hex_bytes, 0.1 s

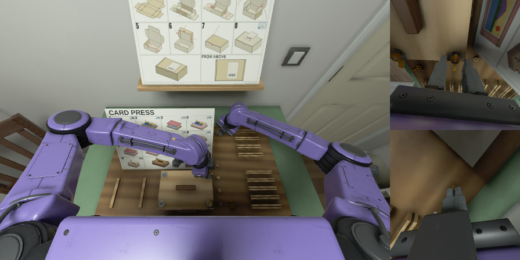R 133 668 414, -22 96 18, -74 -28 61, 3. L 54 611 183, 30 95 -6, 17 0 99, 30. Base. Head 0 57. Camera 703, 0 84 54, 100 0 0

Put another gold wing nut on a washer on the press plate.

8597E1787826810822FFF7FD8007CC7F4803804AF0800800800800800
